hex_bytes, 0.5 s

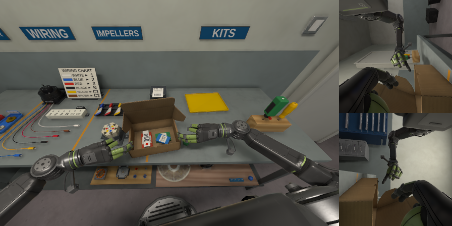R 76 443 300, -75 43 50, -65 -40 -64, 77, tips 15 -1 124, 27 89 127, 6 93 126, -10 41 62, -21 39 55. L -198 437 236, 47 43 77, -87 40 30, 79, tips 15 3 124, 23 -90 127, 7 -92 126, -10 -41 62, -21 -39 55. Base. Head -12 46. Camera 568, 0 72 69, 100 0 0

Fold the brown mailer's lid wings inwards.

56D55D852A7AB3D91E0007F68128107E88277FE8008008008028028277FB7FC81965276C57A579ADB5F00007F97E080380F7DB7F98097F77EF8028018247F9808822800800800800800
